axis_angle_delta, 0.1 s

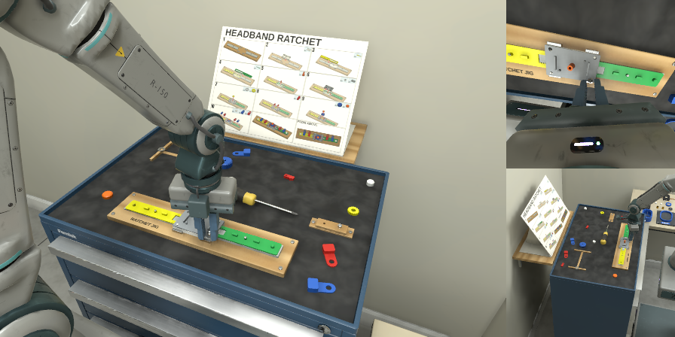R 380 -73 39, 1 0 -100, 31 -95 0, 14. Base. Camera -39 -368 538, 74 35 -57, 43 -90 0

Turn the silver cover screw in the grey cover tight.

position: 0.2 -0.3 0.0; rotation: 0.00 0.00 1.00 30.0
base: 0.0 0.0 0.0
